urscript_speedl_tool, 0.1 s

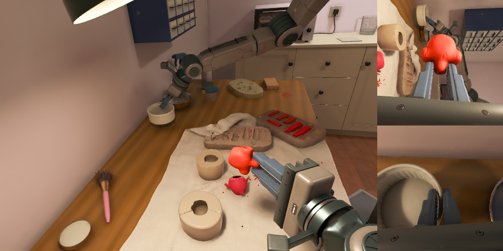R -142 408 868, -63 77 11, 15 -1 99, 8. L 109 291 324, -38 7 92, 9 -99 11, 19. Camera 481, -4 51 86, 100 8 0

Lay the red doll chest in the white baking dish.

speedl(in_tool([0.035, -0.141, -0.117, 0.17, 0.03, -0.23]), a=5) # right
rq_move(243) # right
speedl(in_tool([0.017, 0.001, -0.016, 0.24, -0.38, 0.49]), a=5) # left
rq_move(219) # left
